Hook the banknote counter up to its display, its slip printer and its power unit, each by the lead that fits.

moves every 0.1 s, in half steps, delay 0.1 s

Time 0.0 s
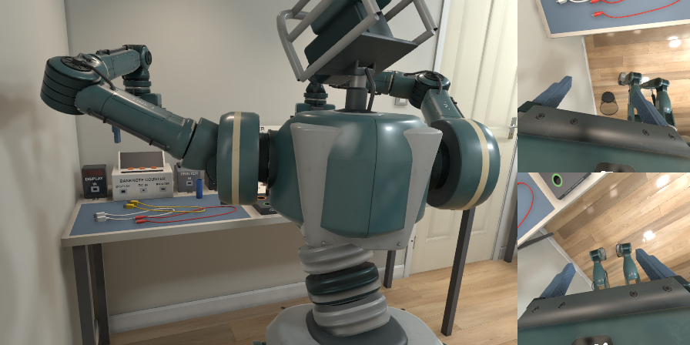C514 R541546510500600500600500501110e612501488 L421542483500600500600500502110e416504410

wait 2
L496504502501496498500
L491512505503492497500
L485520509504486495500e487530503
L483530512505482491500e482546503
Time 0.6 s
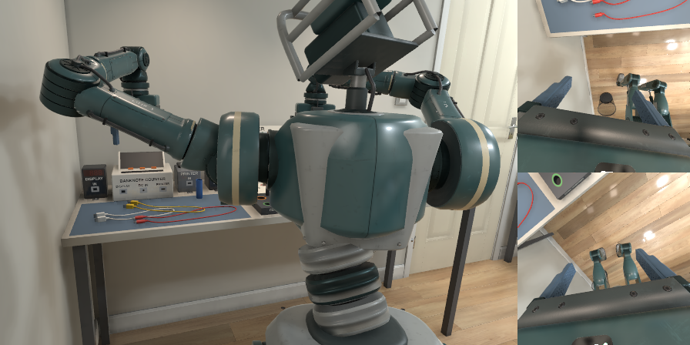C514 R541546510500600500600500501110e612502488 L420543484502600501600498506110e416505410

L482540516505478488500e479556506
L483548524506474487500e480562512
L485556531506470487500e481572520
L492564538504468485500e484578526
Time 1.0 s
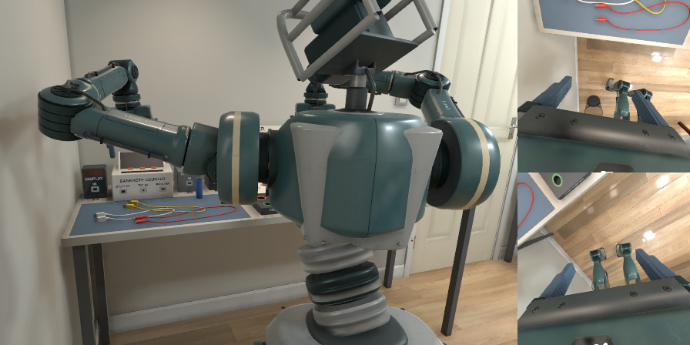C514 R541546510500600500600500501110e612501488 L416553488510599506597489523110e411516412

L502572548503468484500e487586538
L514576558501468483500e494586549
L526576566498470483500e500584560
L542574575497472485500e510580570
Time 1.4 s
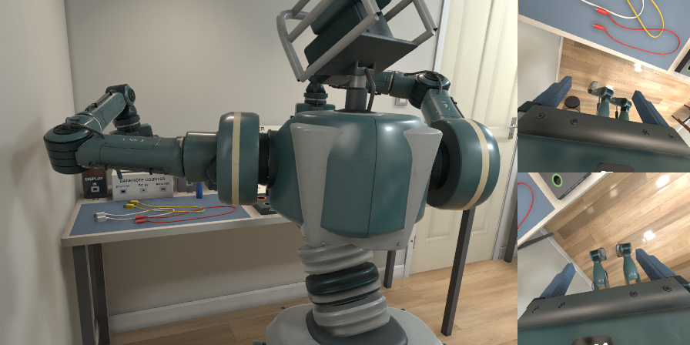C514 R541546510500600500600500501110e612502488 L417568499520597511586477545110e409534420

L560568585497474487500e519576580
L573560588496476489500e528568585
L586552591496478492500e537558590
L596538591497482495500e545544594
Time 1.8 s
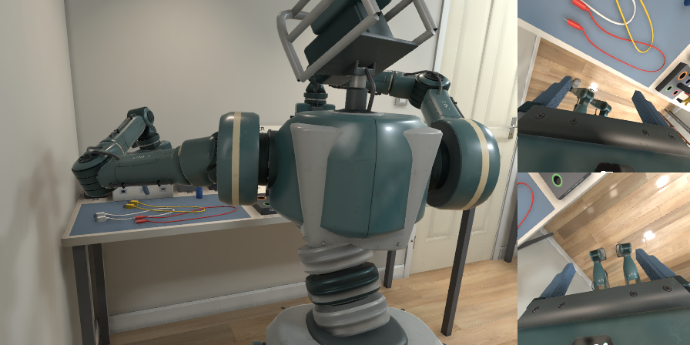C514 R541546510500600500600500501110e612502488 L431582517527596512574471561110e413550437

L606528589497484497500e552534594
L608516583499486502500e556522590
L609504576502490504500e558512584
L608496567503492505500e559504577
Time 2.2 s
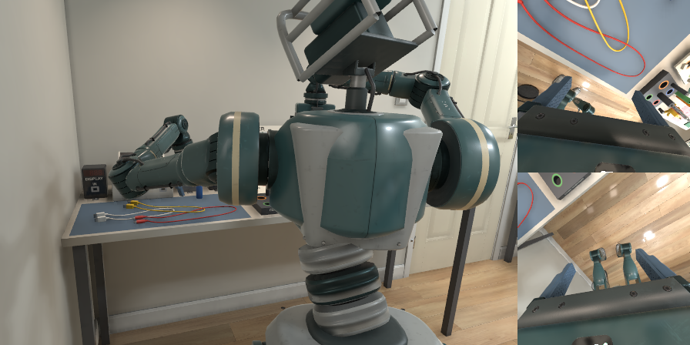C514 R541546510500600500600500501110e612501488 L453587536526596513567473569110e423558457

L601490559503492505500e558496568
L590486551505492507500e554492557
L578484541505494507500e549490548
L566484530505494507500e541490539
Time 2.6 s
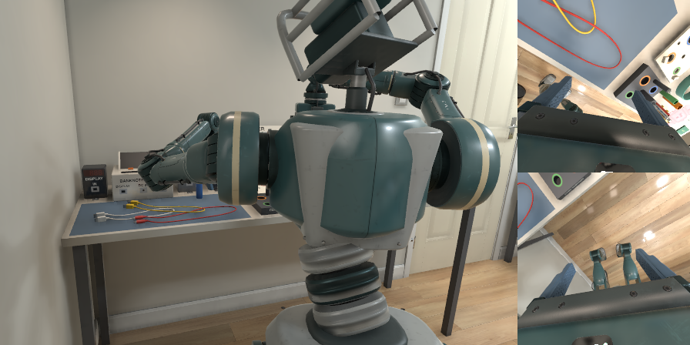C514 R541546510500600500600500501110e612501488 L474585548521596516564474572110e436558472

L551486523505496504500e531490528
L534490515503498503500
L518494507
L507498501502500501500
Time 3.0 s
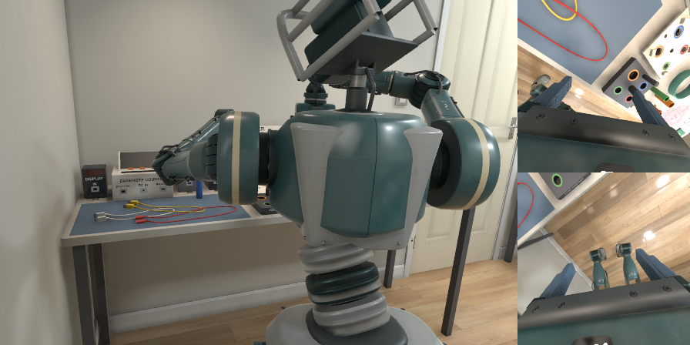C514 R541546510500600500600500501110e612501488 L483582553517597519563474573110e443556478

hold
hold
hold
B501500501
B506501508
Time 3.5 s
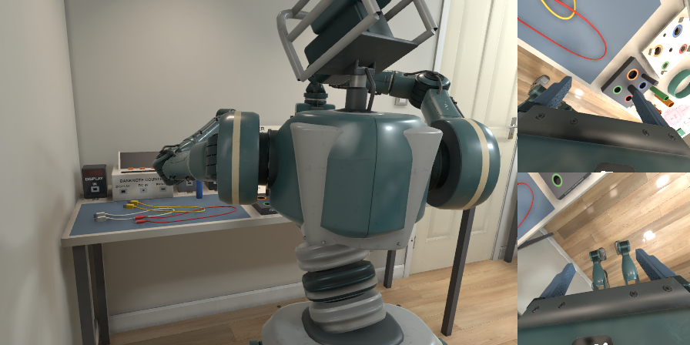C514 R541546510500600500600500501110e612501488 L484582552517597520563474573110e443556479

B516502519
B528503533
L499504504 B539505545
B548507556
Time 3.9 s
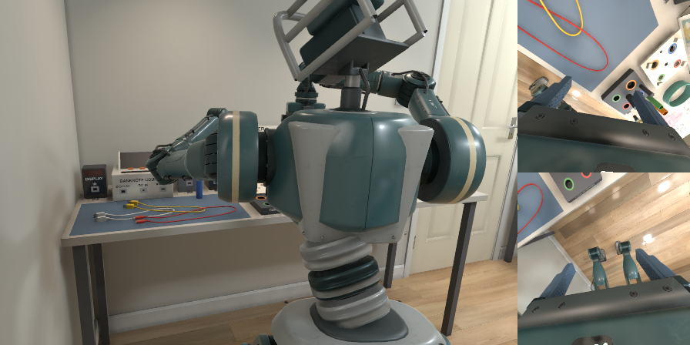C514 R533546518500600500600500508110e607501498 L473582556515597521558474577110e439556479

B555509564
B560510571
B563511575
B565511577
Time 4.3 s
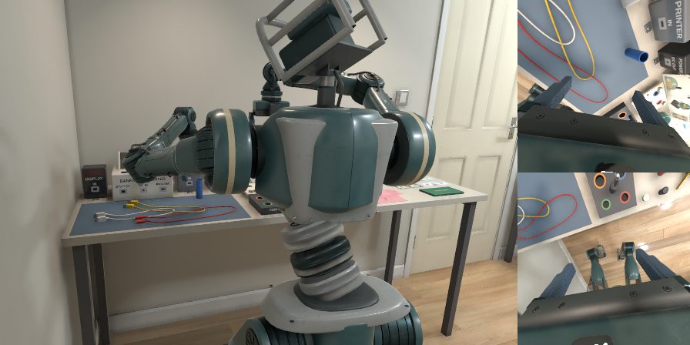C514 R506546538500600500596500528110e584501530 L439582563511597524541474587110e422556481

B564511576
B563511574
B559510570
B552508562
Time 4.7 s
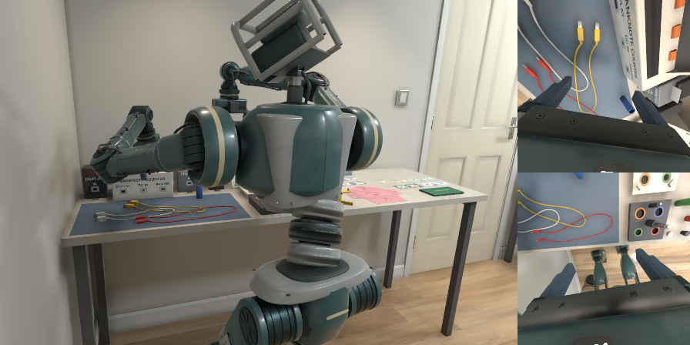C514 R471546553500600500588500548110e548501563 L400582563506597525521474594110e402556479

B544506553
B535505542
B525504529
B513502516
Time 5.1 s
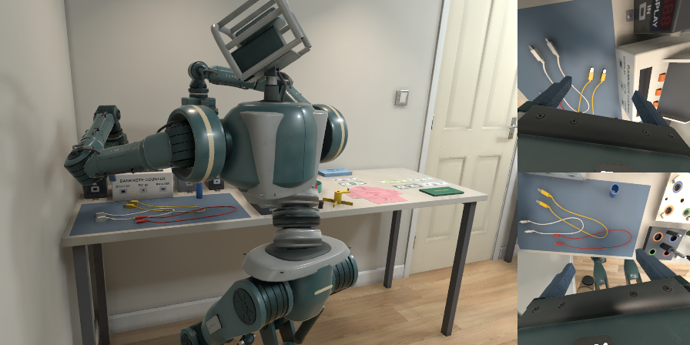C514 R446546558500600500580500561110e519501581 L375582558502597526507474596110e388556474

hold
hold
hold
hold
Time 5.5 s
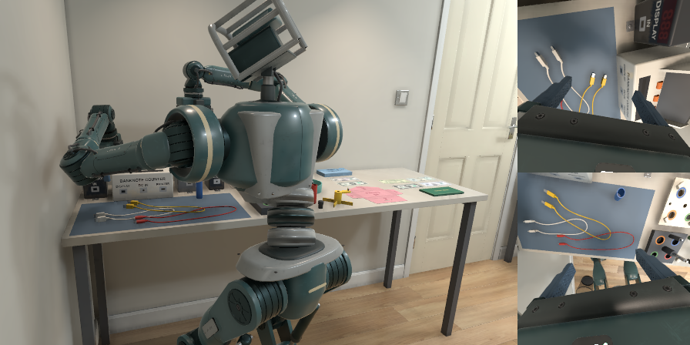C514 R444546558500600500578500562110e513501584 L373582556501597526505474596110e386556473

hold
hold
L503514505500500500460
L507530513500500500460
L513550520500500500460
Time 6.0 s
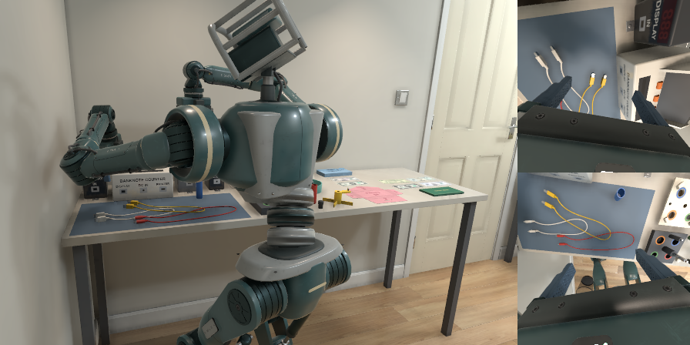C514 R444546558500600500578500562110e513501584 L373583557501597526505474596110e386556473

L518564527500500500460
L521570528500500500460
L518566527500498500460
L513550520500498500460
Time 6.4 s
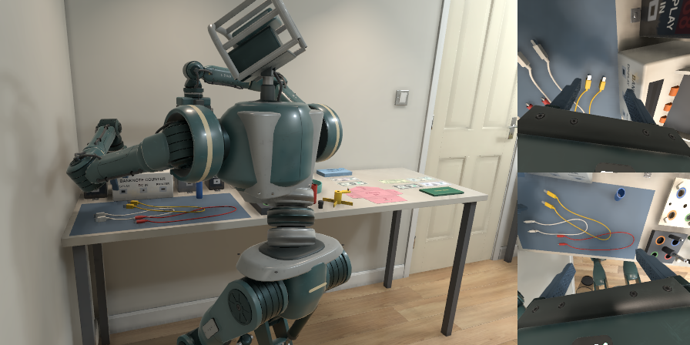C514 R444546558500600500578500562110e513501584 L376595562501597526505474596074e389561476

L509534514500500500460
L504518507500500500464
hold
hold
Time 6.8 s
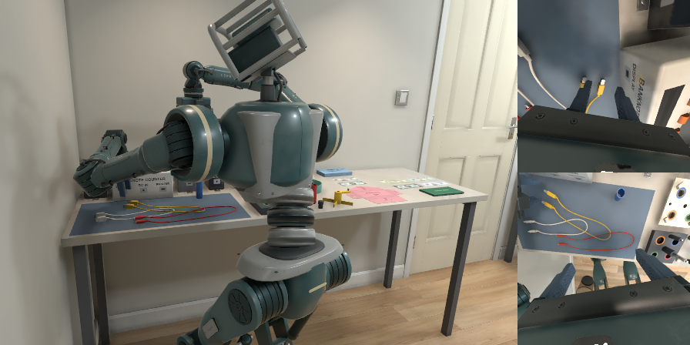C514 R444546558500600500578500562110e513501584 L378603565501597525505474597038e391565479

hold
hold
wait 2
L502514501500502500500
L503528505
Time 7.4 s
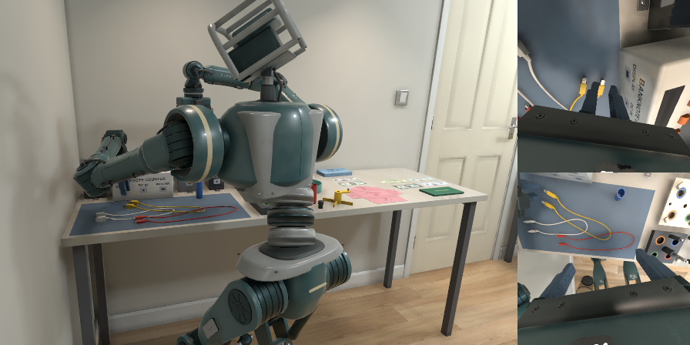C514 R444546558500600500578500562110e513501584 L378603565501597526504474597020e391565479

L504538509500502502500
L502538510500502502500
L502536508
L499528506
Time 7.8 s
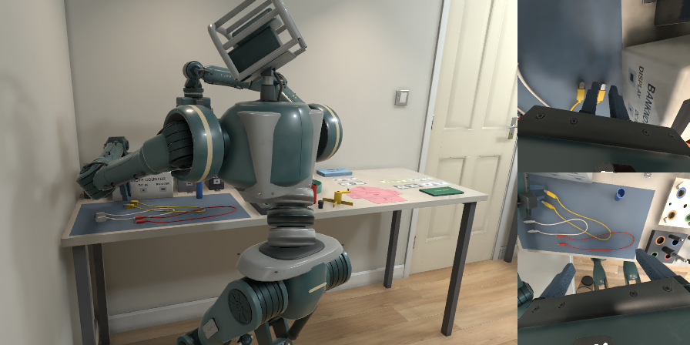C514 R444546558500600500578500562110e513501584 L379610567501597526506474596020e392567479

L501516504
hold
L500500500
hold
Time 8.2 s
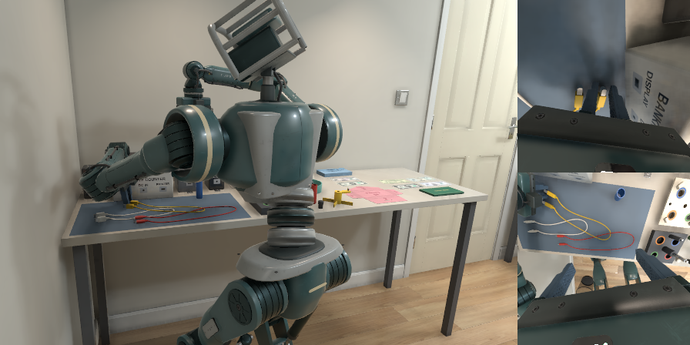C514 R444546558500600500578500562110e513501584 L379614568501597526506474596020e393569480

hold
L499502502501500498500
L499506502
L499508502
L500500500
hold
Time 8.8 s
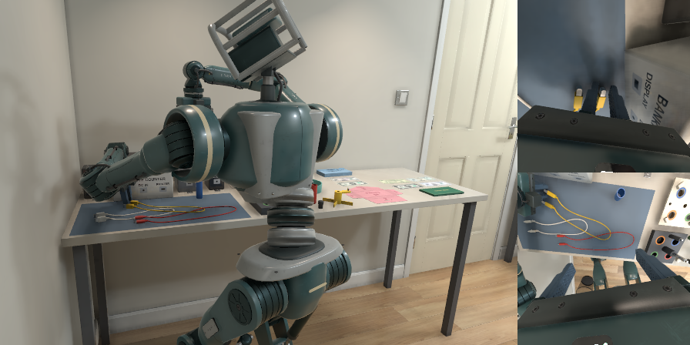C514 R444546558500600500578500562110e513501584 L379615568502596526506474596020e394569480

hold
hold
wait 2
L500500500500500500480
hold
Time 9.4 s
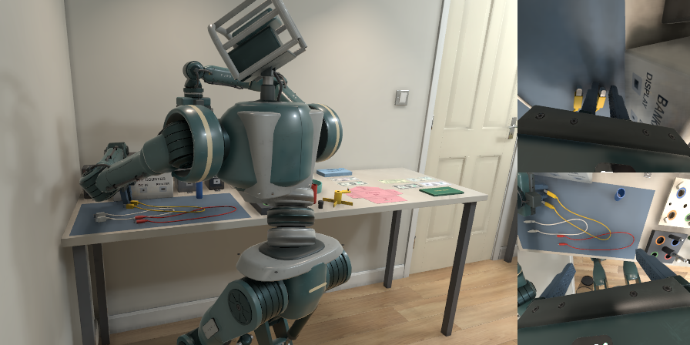C514 R444546558500600500578500562110e513501584 L379615568502596526506474596020e394569480

hold
hold
hold
hold
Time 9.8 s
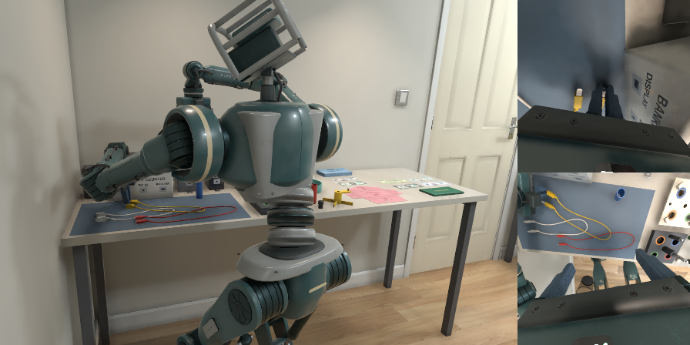C514 R444546558500600500578500562110e513501584 L379615568502596526506474596007e394569480

R490504511498498509460 L501482496
R476510522494494520460 L502458491502502500500
R462516538489492533460 L509428496508510500500
R448520549484488545460 L520410508514518499500
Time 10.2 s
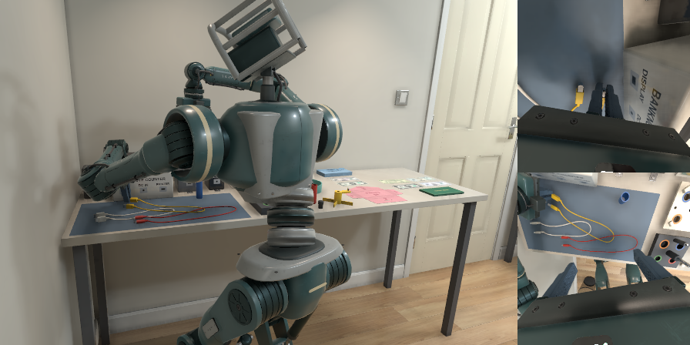C514 R441547560493600498577506563099e515503586 L379610567502596527506473596007e393568479

R440520559481486552460 L537398528526530498500
R435522564480486556460 L552396547536540498500
R432520563481486560464 L558396554541544499500
R434518562481486560500 L560394554541544499500
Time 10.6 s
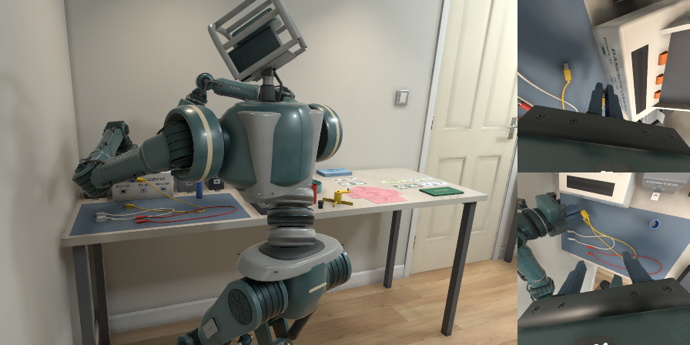C514 R429551572460590483562540567063e523517594 L386590572510590543525456586007e391564478

R443516554484488553500e518578514 L557402550538540497500e503484520
R448516543486490544500e508568506 L551410544536538498500
R458518522492494527500 L538432532528528498500
R470520503 L525456521518518498500
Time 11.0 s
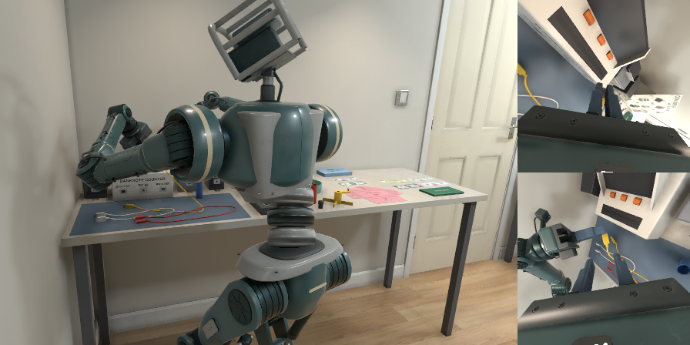C514 R417555584432566468535568565036e527534598 L398569583527575561547435559007e391561482

R483512496 L512480509
hold
L500500500500500500500
hold
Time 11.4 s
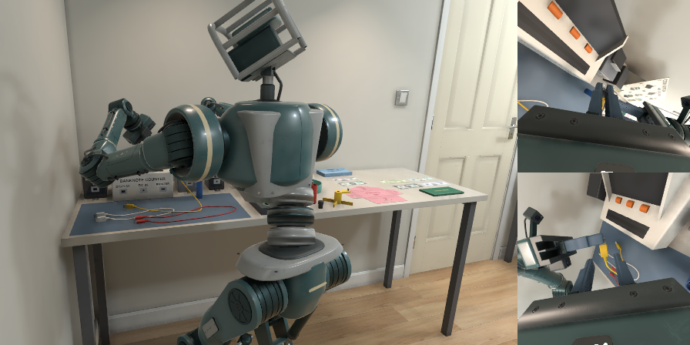C514 R412558584430563467532570564036e525537597 L401563586532569564551430550007e392560485

hold
hold
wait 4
R489510498498502499500
R478520495497504497500
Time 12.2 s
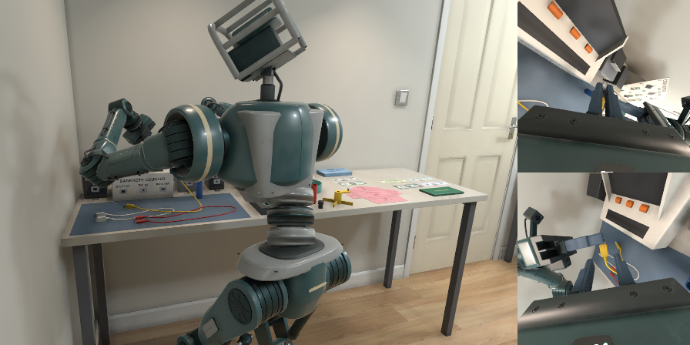C514 R412558584430563467532570564036e525537597 L401563586532569564551430550007e392560485

R473524490497502497500
R473522490498502499500
R477520491
R482518492
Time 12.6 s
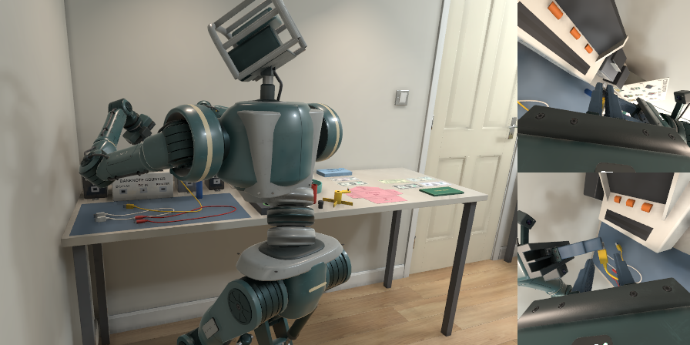C514 R407562582430564467534570562036e520538595 L401563586532569564551430550007e392560485

R488510494
hold
R500500500
hold
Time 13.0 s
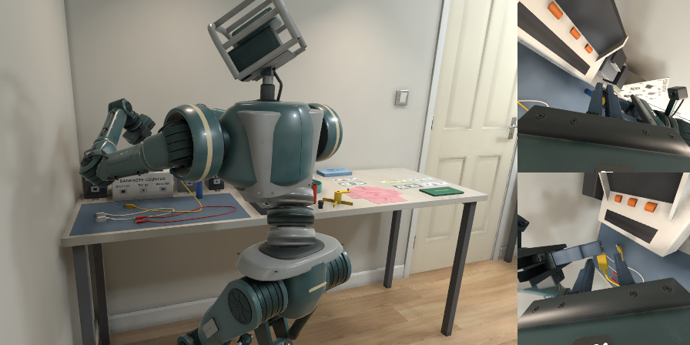C514 R405565581430564467535570562036e517539594 L401563586532569564551430550007e392560485

R500500500500500498465
hold
R500500500500500500500
hold
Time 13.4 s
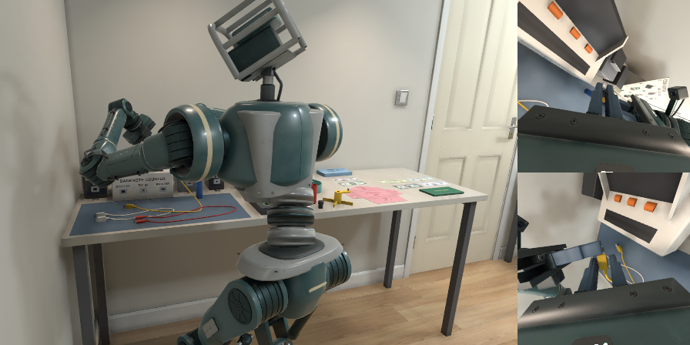C514 R405565581431564467535570562017e517539594 L401563586532569564551430550007e392560485

hold
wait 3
L500500500500500500513
hold
hold
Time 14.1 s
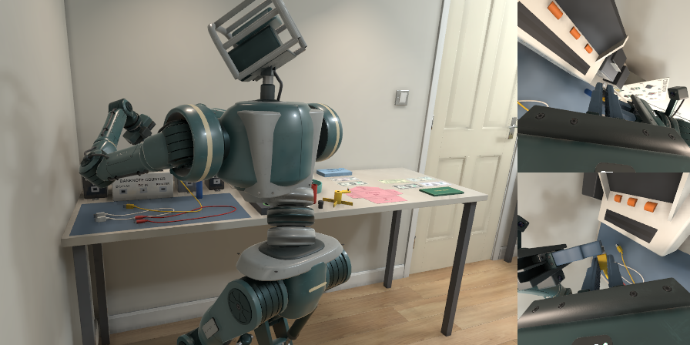C514 R405565581430564467535570562014e517539594 L401563586532569564551430550009e392560485

hold
hold
R500498500
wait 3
L489484488
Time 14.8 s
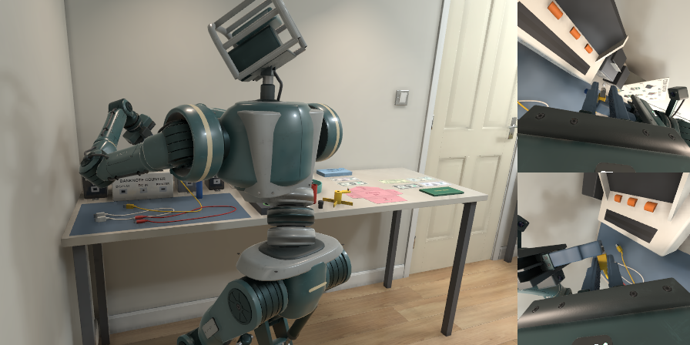C514 R405565581431564467535570562014e517539594 L401563586532569564551430550020e392560485

L478474476498498500505
L462498462484490502500
L453538449468478503500
L450578446454468505500
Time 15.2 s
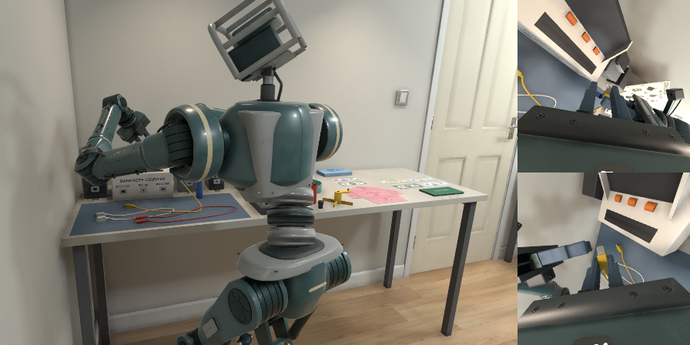C514 R405565581430564467535570562014e517539594 L396562580528575560549435558025e390558482

L452604445448462504500
L455616447444460505500
L454618445442460505500
L459610446446462506500
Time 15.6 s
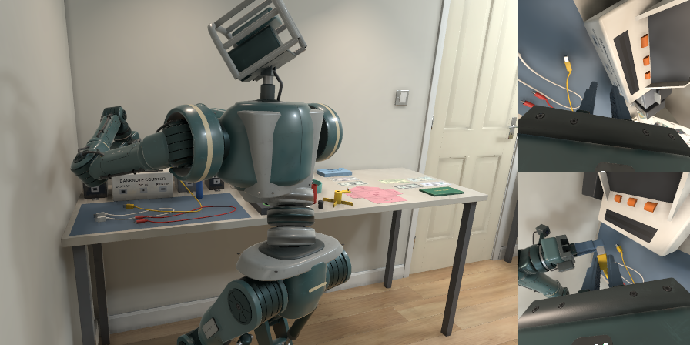C514 R405565581430564467535570562014e517539594 L386584568513594533530465589025e389558480

L464596451452466505500
L473574461462474505500
L482550475474482504500
L491524488488492501500
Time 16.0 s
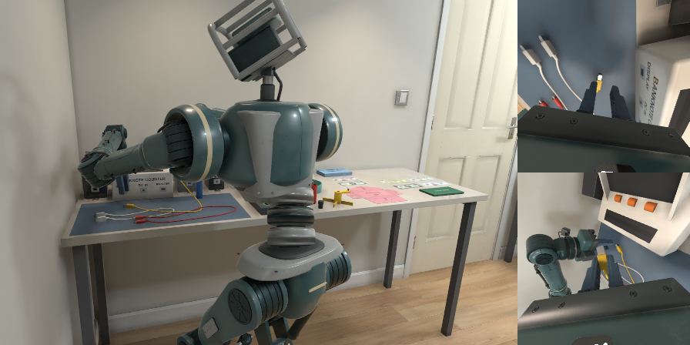C514 R405565581431564467535570562014e517539594 L379603558505600503509496600025e392560484

hold
L500500500500500500500
hold
hold
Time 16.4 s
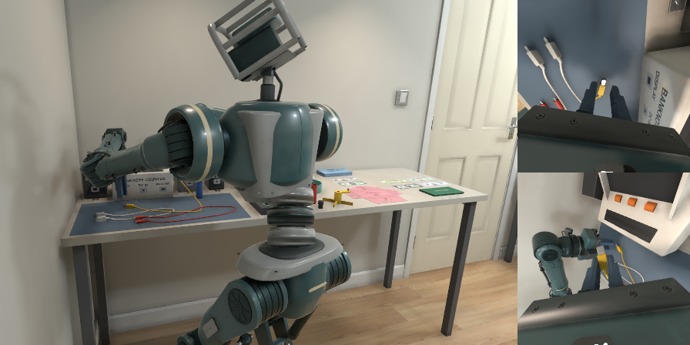C514 R405565581430564467535570562014e517539594 L378605557505600500506500600025e392560485

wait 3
L500512502
L502526501
L502536500
L500536498
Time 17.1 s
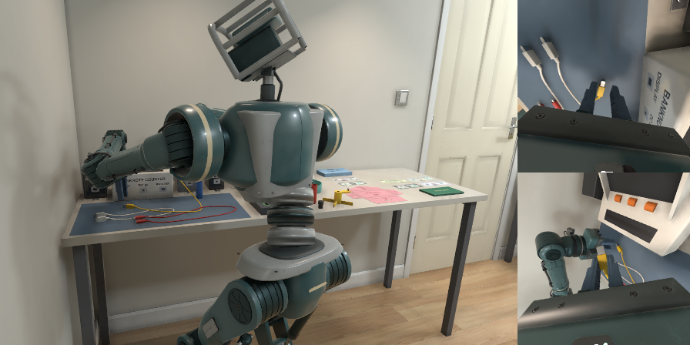C514 R405565581430564467535570562014e517539594 L378607558505600500506500600025e393561485

L500534500
L500526500
L500516500
hold
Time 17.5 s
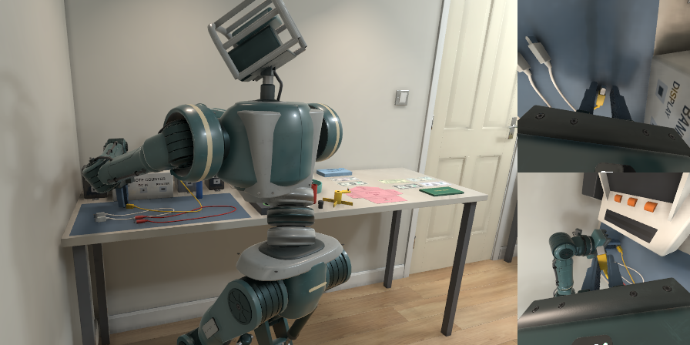C514 R405565581430564467535570562014e517539594 L378614558505600500507500600025e394564485

hold
hold
L500502500
L500504500498498500500
L500506500
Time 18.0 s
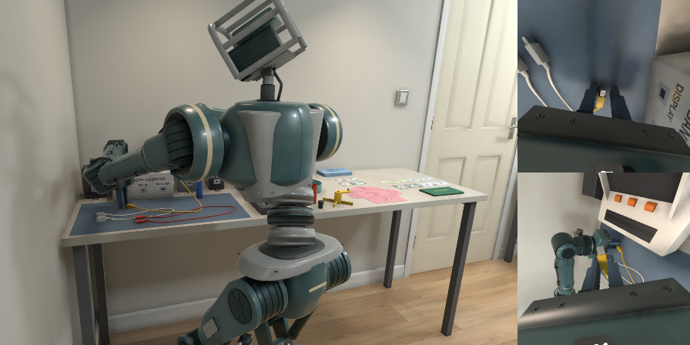C514 R405565581430564467535570562014e517539594 L378615558505600500506500600025e394565485

L500506500500500500500
L500508500
L500500500
hold
hold
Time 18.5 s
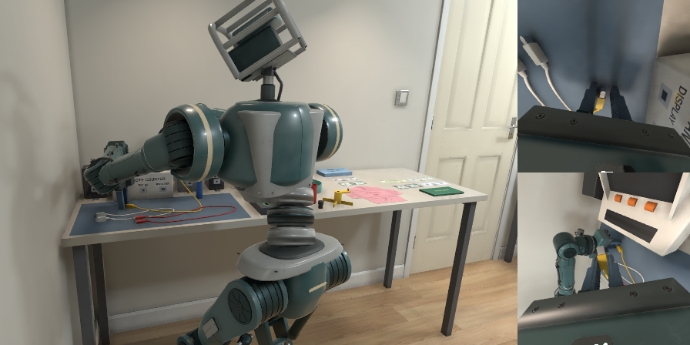C514 R405565581430564467535570562014e517539594 L378616558505600499506500600025e394565485

hold
hold
hold
L500500500500500500475
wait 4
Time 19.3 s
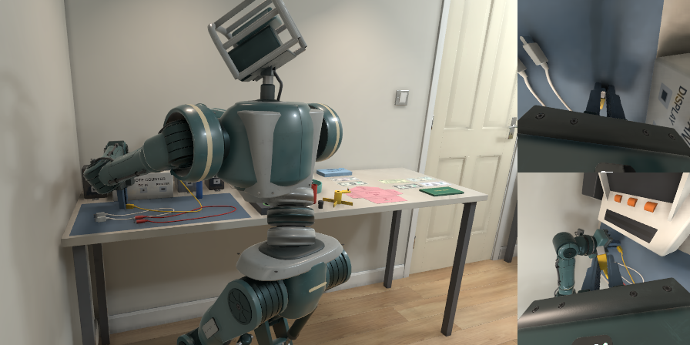C514 R405565581430564467535570562014e517539594 L378616558505600499506500600008e394565485

hold
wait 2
L500478500
L502454501502500500500
L510438508515500503500
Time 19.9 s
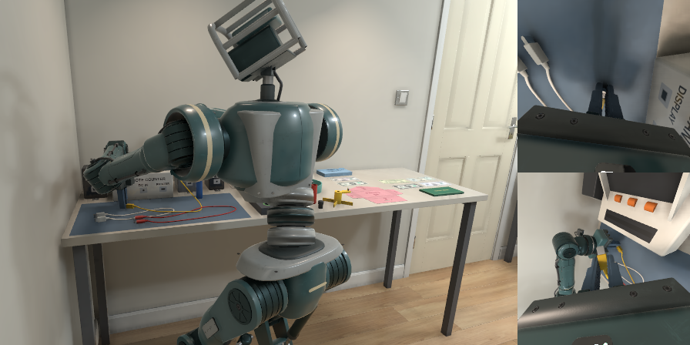C514 R405565581431564467535570562014e517539594 L378614558505600499506500600007e394564485

L522436513530500507500
L533446519550500513500
L545458525563502514500
L561470523567502515500
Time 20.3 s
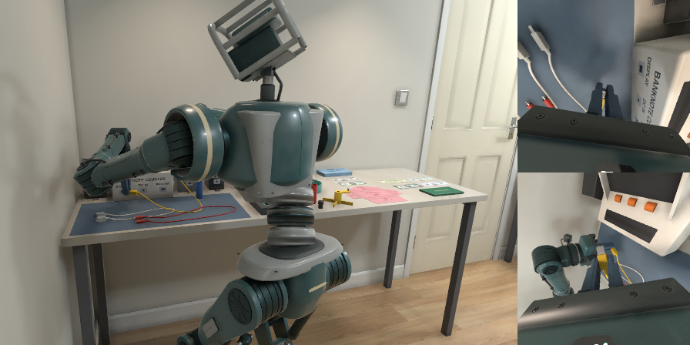C514 R405565581430564467535570562014e517539594 L382602560499598521507479598007e390566476

L577474515570502517500
L595482494567502515500
L606486471565502514500e526552391
L604488451557502514500
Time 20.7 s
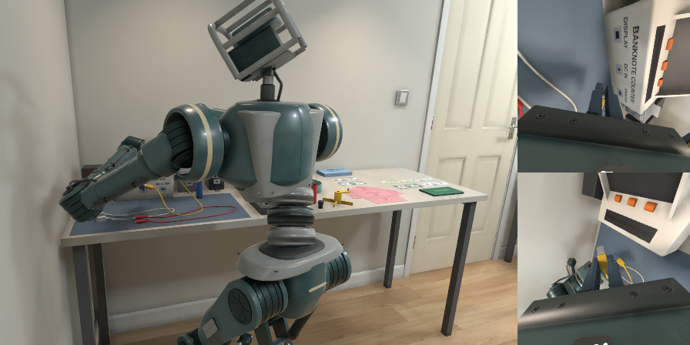C514 R405565581430564467535570562014e517539594 L398596563489575565513436576007e392577456

L594488443548502511500
L571490451534502506500
L545494465522502505500
L521498483
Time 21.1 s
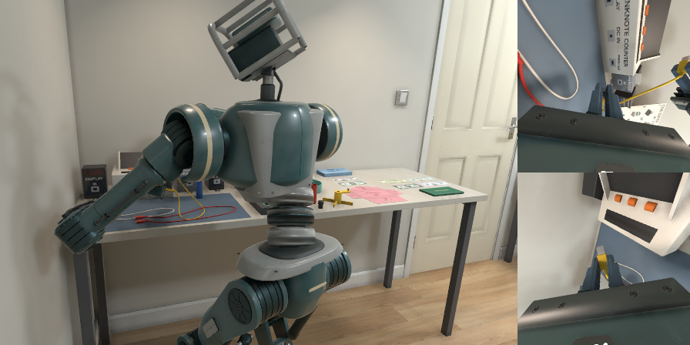C514 R405565581430564467535570562014e517539594 L417594552485547587519415550007e400586436

hold
hold
L500502500
hold
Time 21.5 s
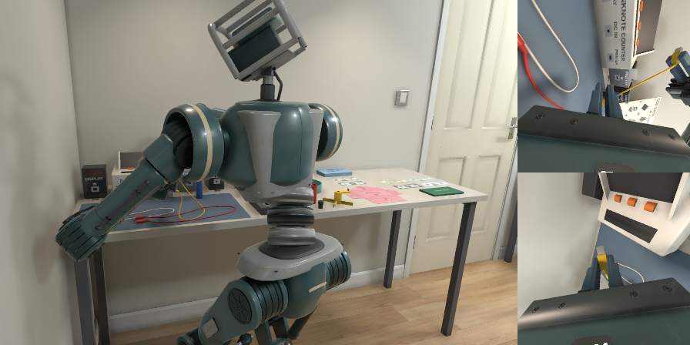C514 R405565581430564467535570562014e517539594 L420593550485543589520413546007e402587433

R502500501 L502500501 B500500501
R505500505 L503500505 B500501503
R509500510500502500500 L506500509500502500500 B499501504
R511500514500504500500 L507500511 B499501506
R514500517500504500500 L509500514500504500500 B499502508
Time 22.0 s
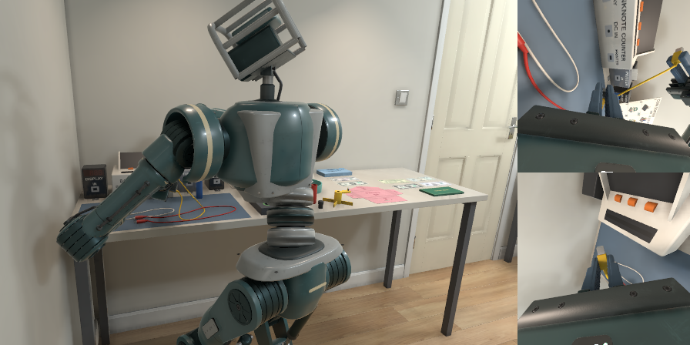C514 R405565581431564467535570562014e517539595 L420593550484544589520414546007e403588433

R516500519500504500500 L512500518500504500500 B499502510
R519500521500504500500 L514500519502506500500 B498502512
R523498524500506500500 L517500523500506500500e497504525 B498503514
R526500530500506500500 L519500527500506500500e496504529 B498503515
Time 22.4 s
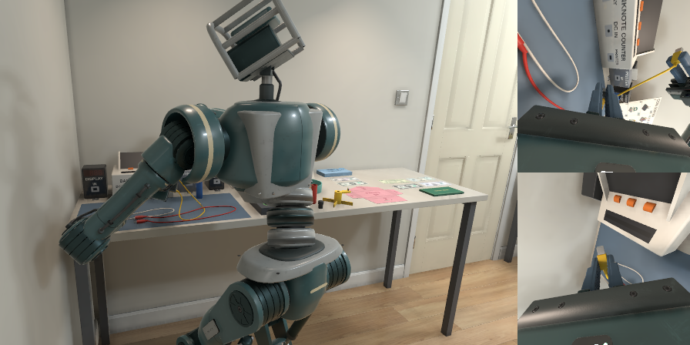C514 R405565581430564467535570562014e518539595 L420593550485543589520413546007e404589433

R526500532500506500500 L519500527500506500500 B498504516
R530500535500506500500 L524500530500508500500 B498504518
R532500535500508500500 L523500533500508500500 B498504519
R532500538500508500500 L525500535500508500500 B497504520
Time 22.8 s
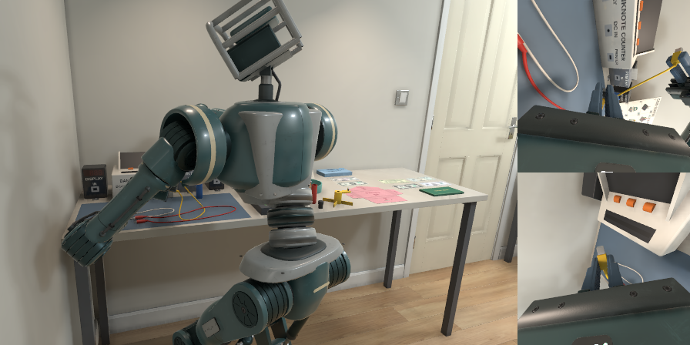C514 R405565582430564467535570562014e518540596 L420593550485543589520413546007e405591433

R536500542500510500500 L527500537500508500500 B497504521
R539500542500508500500 L528500535500510500500 B497505522
R539500544500508500500 L528500537500510500500 B497505523
R540502545500510498500 L529500540500510498500 B497505524
